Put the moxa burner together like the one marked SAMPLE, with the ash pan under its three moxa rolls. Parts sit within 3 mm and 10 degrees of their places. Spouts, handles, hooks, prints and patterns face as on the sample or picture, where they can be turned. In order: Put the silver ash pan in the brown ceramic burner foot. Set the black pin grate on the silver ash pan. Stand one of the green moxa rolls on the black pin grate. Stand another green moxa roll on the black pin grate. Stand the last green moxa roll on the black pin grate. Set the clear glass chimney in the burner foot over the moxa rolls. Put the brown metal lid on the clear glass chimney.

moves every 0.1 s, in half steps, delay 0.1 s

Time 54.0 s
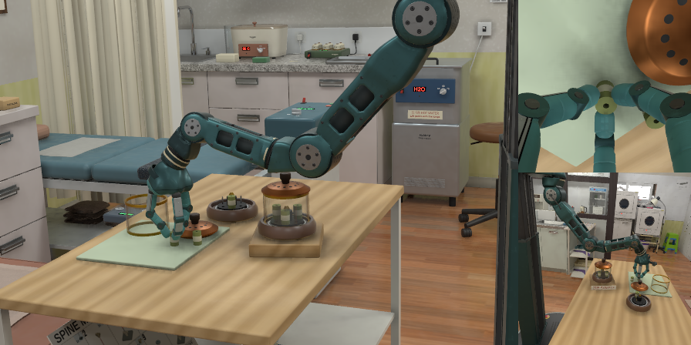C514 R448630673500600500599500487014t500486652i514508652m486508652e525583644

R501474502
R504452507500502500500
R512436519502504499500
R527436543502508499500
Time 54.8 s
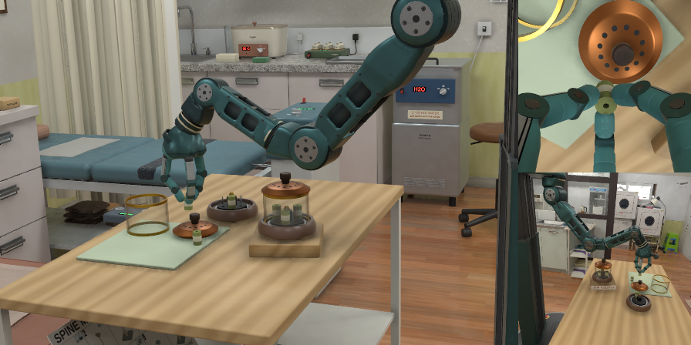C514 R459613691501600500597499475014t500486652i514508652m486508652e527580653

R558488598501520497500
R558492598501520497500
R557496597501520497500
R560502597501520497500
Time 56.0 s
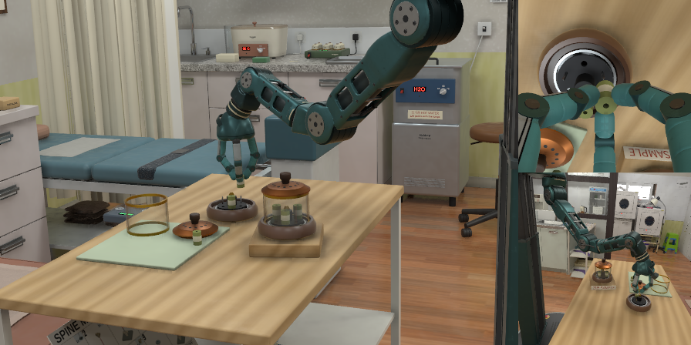C514 R484615733504600500587497451014t500486652i514508652m486508652e536573674

hold
R500510500498500501500
R500520500499502503500
R500526500
R500528500
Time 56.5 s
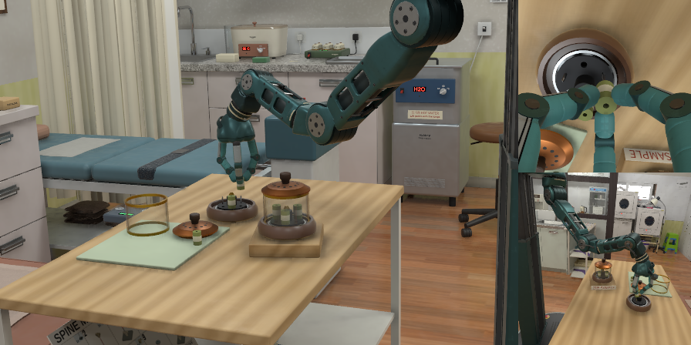C514 R484618733503600500587497450014t500486652i514508652m486508652e537574673

R498526501
R500524500
R499524498
R501526497498500501500
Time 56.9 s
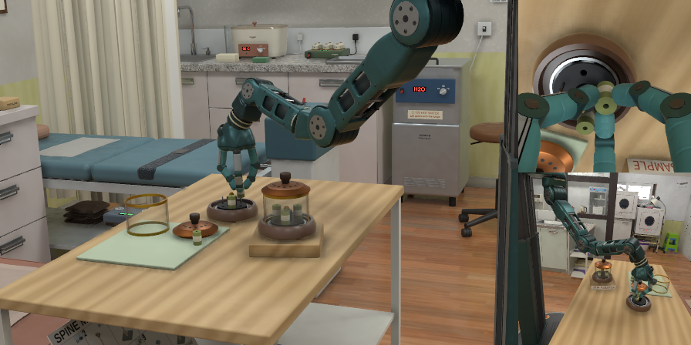C514 R484622734503600500587498450014t500486652i514508652m487508652e537574673

R501528497
R501528497
R499522498
hold
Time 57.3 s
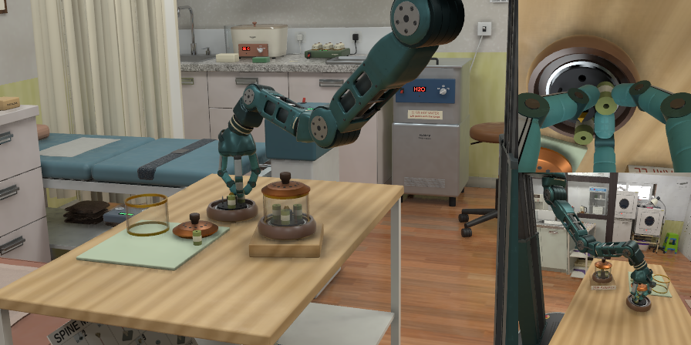C514 R484626734502600500587498450014t500486652i514508651m487508652e537575673

hold
R501514497
R499516498
hold
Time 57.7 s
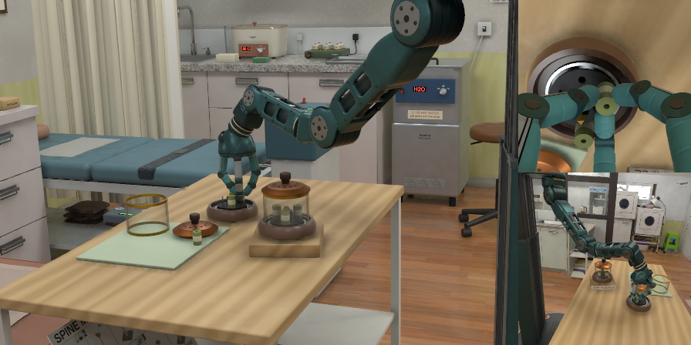C514 R484626734502600500587498450013t500487652i514508651m487508652e537575673

hold
hold
R501506497
R501498497t500505498i492496497m508496497
Rt500502499i497498499m503499499
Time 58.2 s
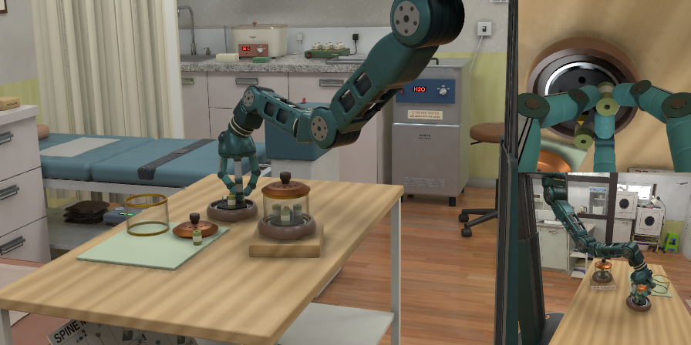C514 R484626733502600499587498450014t500486652i515508652m486508652e537575672

R500500500t500499500i500500499m500500499
Ri501500500m499501500
Rt500498500i501501500m499501500
R500500500t500498500i502501500m498501500
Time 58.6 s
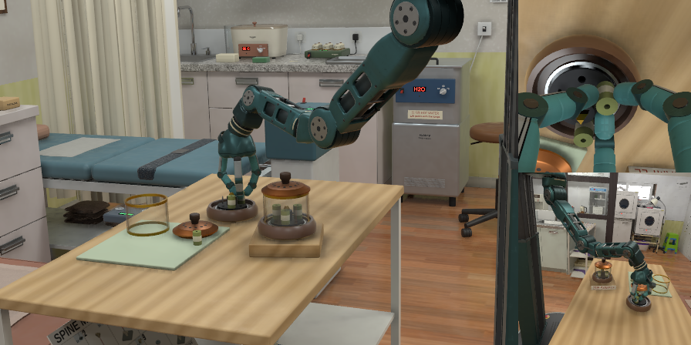C514 R484626733502600499587498450017t500485652i516509652m485509652e537575673

hold
Ri501500500
R500498500t500497500
R500488500
R499474498500498500500t500496500i502501500m498501500
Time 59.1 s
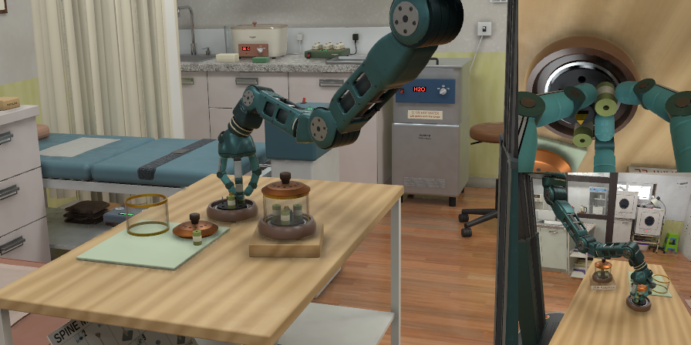C514 R484626733502600499587497450022t500482652i517510652m483510652e537575673

R498454496500492500500t500497500m497501500
R496440488500486500500
R490440472500476500500
R482454453500468500500t500499500
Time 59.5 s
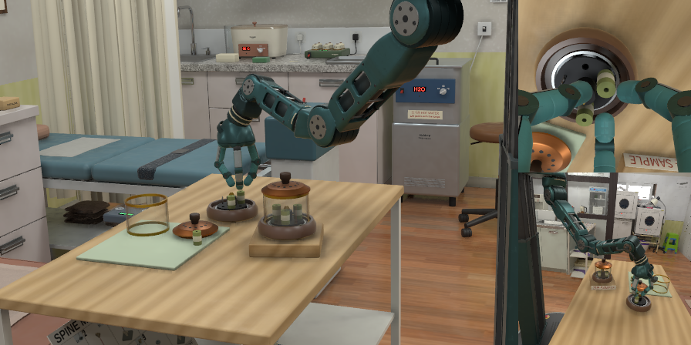C514 R483614731502600500591498459027t500478652i519511652m481511652e536574673

R478472444500462500500
R476486440500462500500
R479496441498460501500
R480502445498460501500
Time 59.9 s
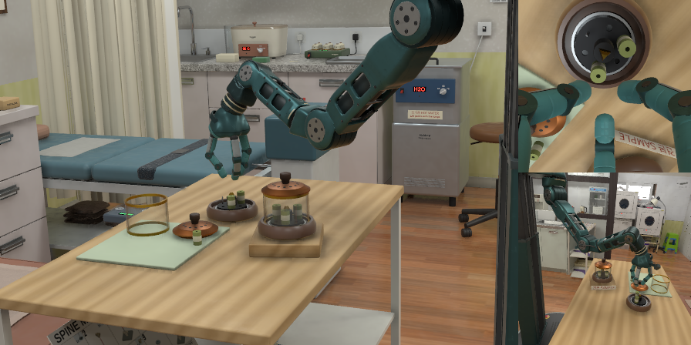C514 R479610720502600501598498481028t500478652i519511652m481511652e535576669

R480504448498462501500
R480506448498462501500
R479506448498462501500
R480506449500460500500
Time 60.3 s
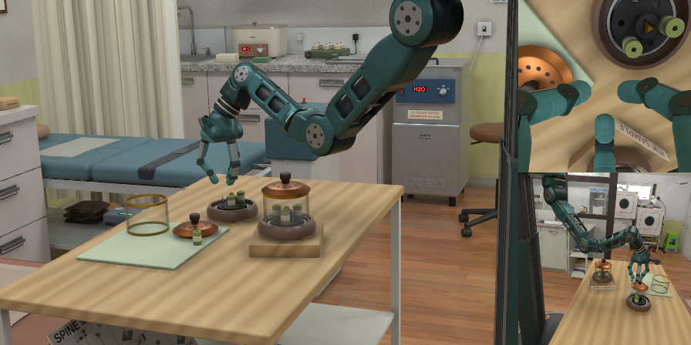C514 R475611709501600501600499510028t500478652i519511652m481511652e534578666

R481508451500460500500
R481510451498462501500
R480510449498462501500
R480510448498462501500
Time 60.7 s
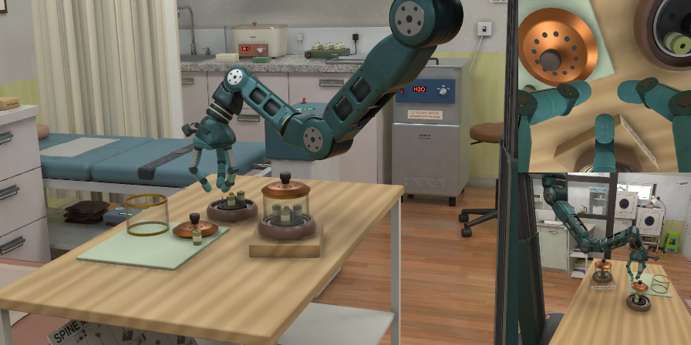C514 R470613698500600501592499540028t500478652i519511652m481511652e532579662

R479512448498460501500
R480516445500462500500
R479516441500462500500
R478518440498462501500
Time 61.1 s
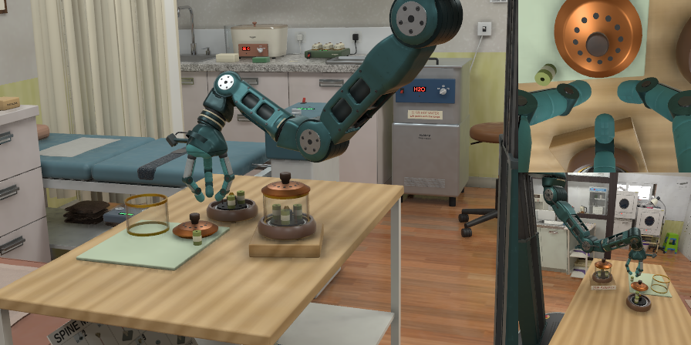C514 R466616687500600501577499563028t500478652i519511652m481511652e529579658

R475520439498464501500
R477522442500468500500
R483520455499480498500
R489516470
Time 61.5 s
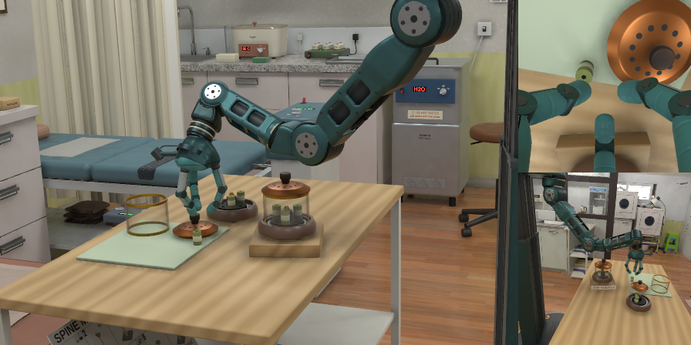C514 R462620675500600500562500579028t500478652i519511652m481511652e526579654

R494508485498498501500
hold
hold
hold
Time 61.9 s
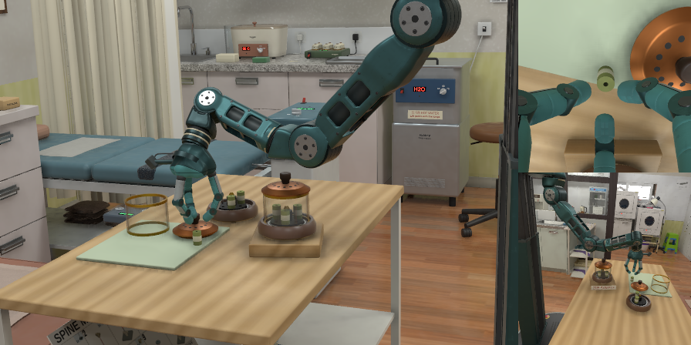C514 R461621673500600500561500579028t500478652i519511652m481511652e526580653

R498506501
R498516501
R498530501
R498538501
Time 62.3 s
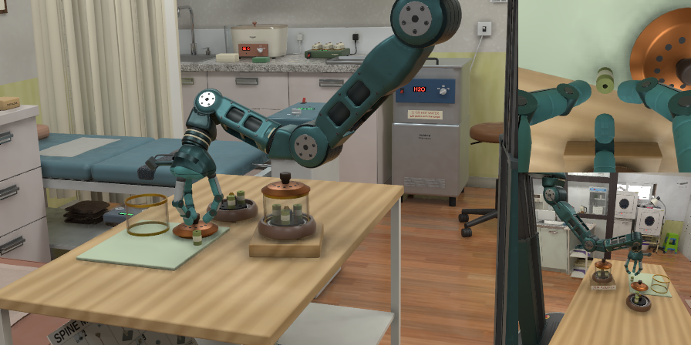C514 R461625673500600500561500579028t500478652i519511652m481511652e526580653

R500534500
R500522500t500502500i499499500m501499500
R500514500t500504500i497498500m503498500
R500508500t500504500
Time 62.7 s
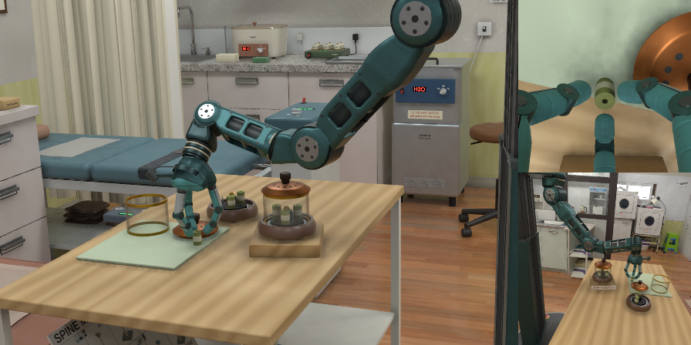C514 R460630673500600500561500579026t500479652i518511652m481511652e527581653

Rt500504500i497498500m503498500
R500500500t500504500i497498500m503498500
Rt500504500i497498500m503498500
Rt500504500i497498500m504498500
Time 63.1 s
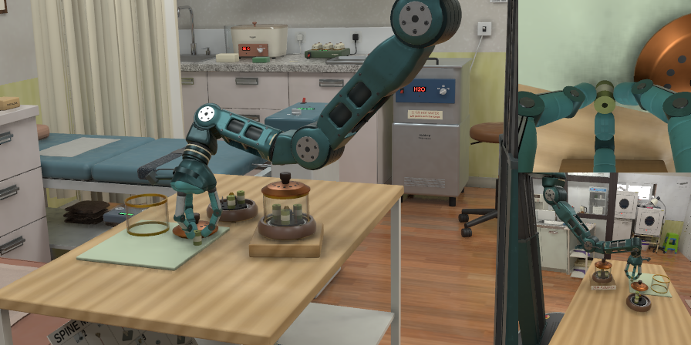C514 R461630673500600500561500579017t500484652i515509652m485509652e527581652

Rt500501499i499499499m501499499
Rt500504498i495497497m505497497
Rt500507496i491495495m509495495
Rt500508496i490494494m511494494
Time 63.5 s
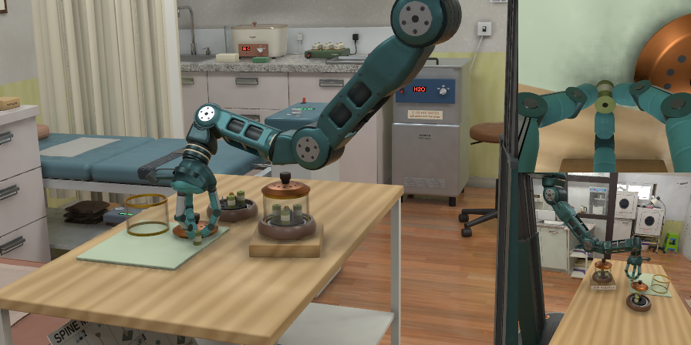C514 R461630673500600500561500579016t500485652i514508652m486508652e527581652

Ri490494495m510494495
hold
R500498500i491495496
R500488500
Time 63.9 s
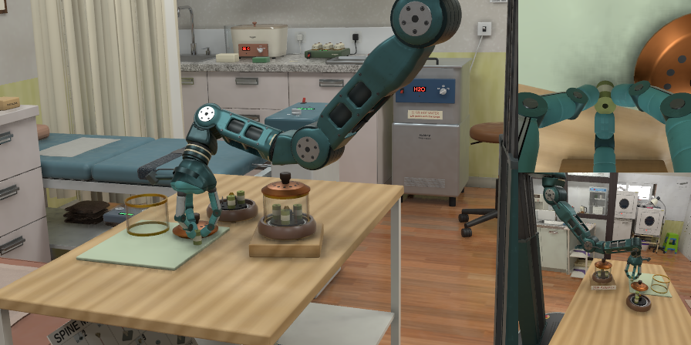C514 R461630673500600500561500579014t500485652i513508651m486508652e527581652

R501474502500502500500
R502452504500508500500
R502436508500516500500
R503430519500526500500
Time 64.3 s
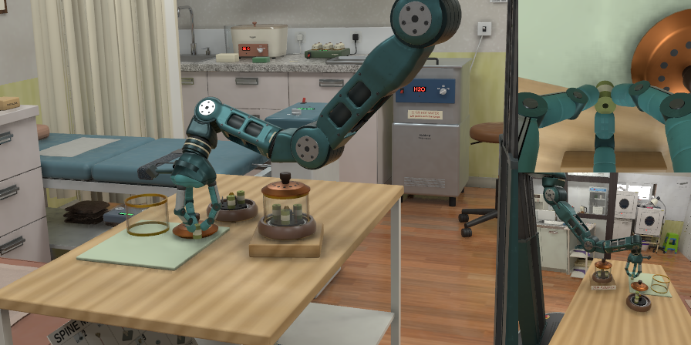C514 R461622674500600500565500576014t500486652i514508652m486508652e526580653

R506438533500534500500
R510452545500538500500
R512466553499538498500
R511478555499538498500
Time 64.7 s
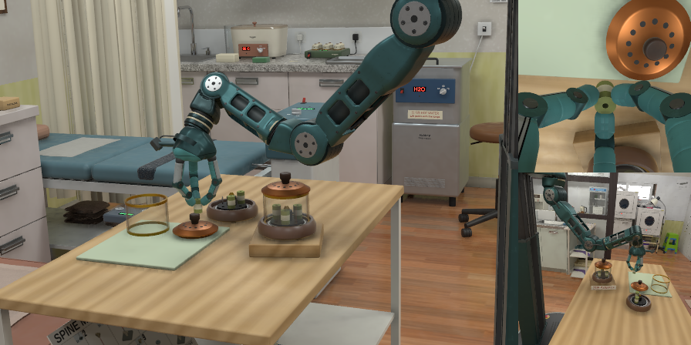C514 R463611682500600500582500557014t500486652i514508652m486508652e527578657

R511486555500538500500
R510492554500540500500
R510494554500540500500
R512496553502538499500
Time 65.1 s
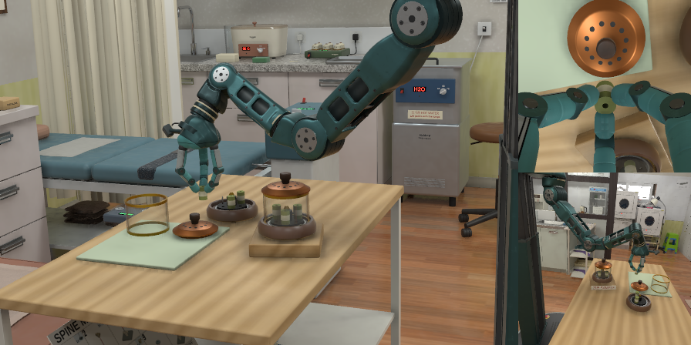C514 R465609694500600499595500532014t500486652i514508652m486508652e528577661

R512498553502538499500
R512500553500538500500
R512502553501538502500
R512504553501538502500
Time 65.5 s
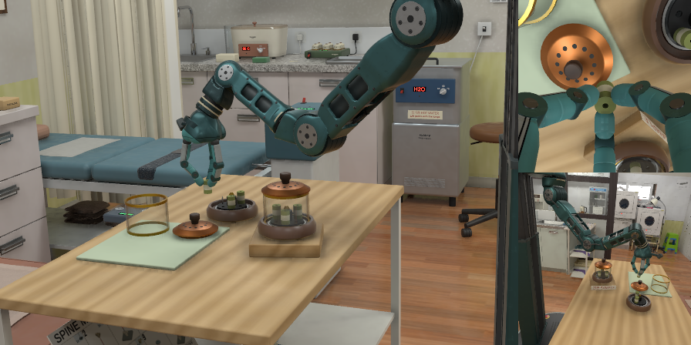C514 R467609703500600499600500508014t500485652i514508652m486508652e530576664

R510504554500538500500
R511504555500538500500
R512506557502538499500
R512510562502538499500
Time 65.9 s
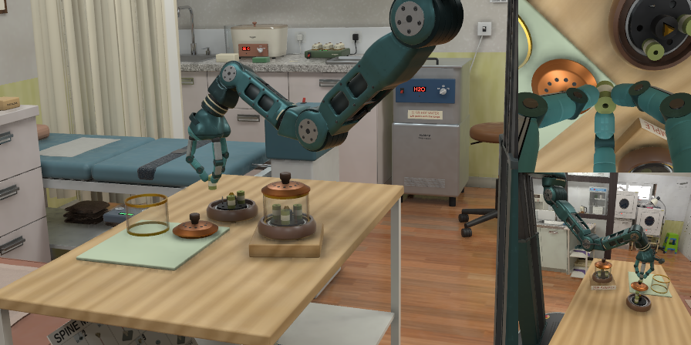C514 R469610714499600499598500481014t500486652i514508652m486508652e530574668

R511512564500538500500
R514514565500536500500
R514516562501530502500
R511516548503520501500
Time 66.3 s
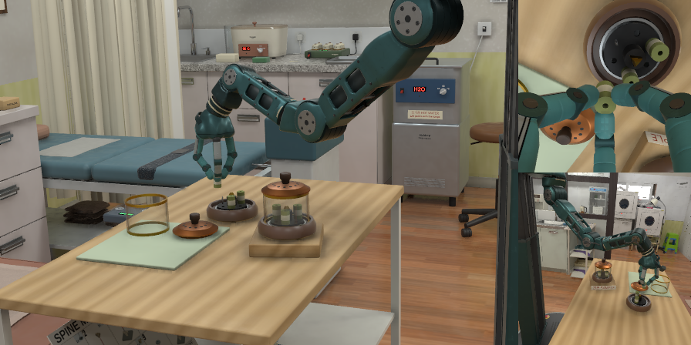C514 R472613729499600499589500454014t500485652i514508652m486508652e530569673

R508514532
R503508514
R500502504500500500500
hold
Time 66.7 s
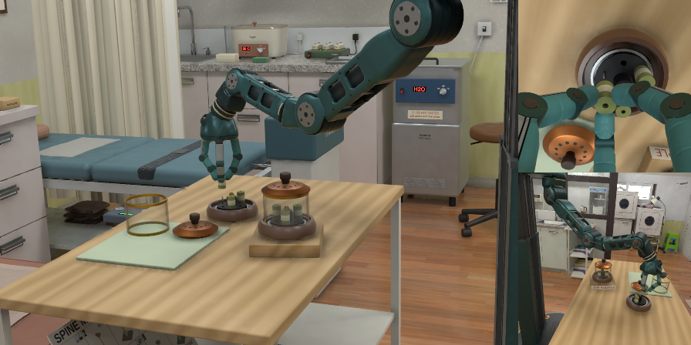C514 R473615733499600499587500451014t500486652i514508652m486508652e531567675

hold
R499510498502500499500
R499520498501500497500
R499526498501500497500
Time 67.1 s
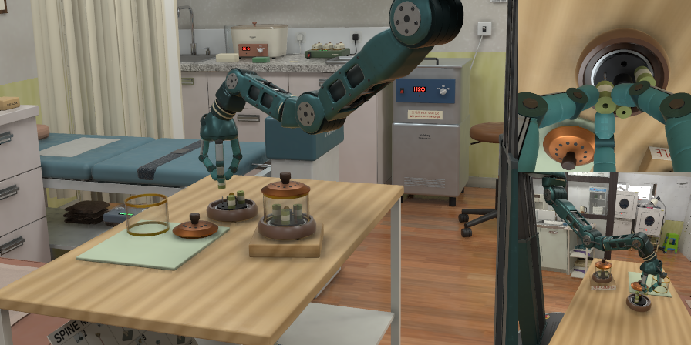C514 R473617733500600500587500451014t500486652i514508652m486508652e530568675

R498524501
R499526498
R499524498
R502524499
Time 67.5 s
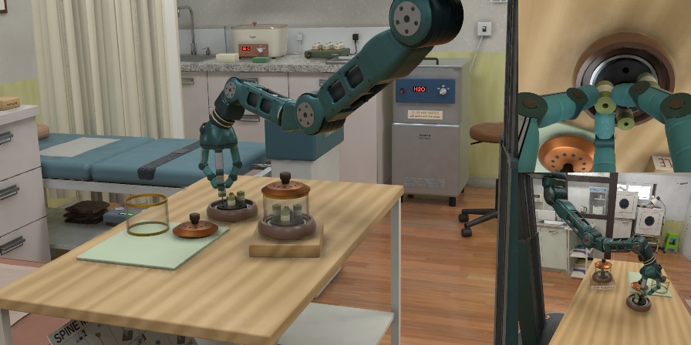C514 R473622733501600500587499451014t500486651i514508652m486508652e530568674

R502526499
R502528499
R499526498
R502520499
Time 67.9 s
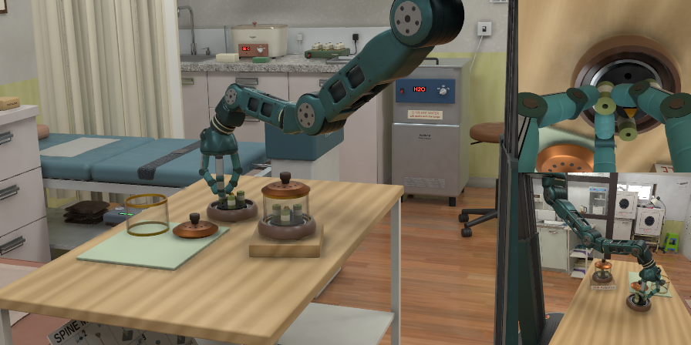C514 R473625733501600500587500451014t500486651i513508651m486508652e530568674

hold
Rt500506498i490495495
hold
R501508497
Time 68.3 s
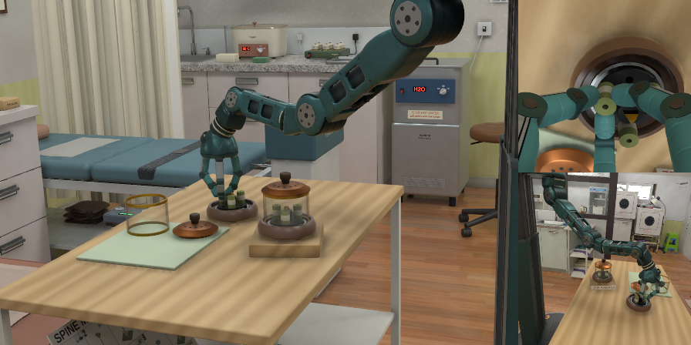C514 R473626733500600500587500451014t500486652i513508651m486508652e530568674

R501504497
R499498498t500505498i493496497m508496497
Rt500502499i497499499m503499499
Rt500499500i501500500m499500500
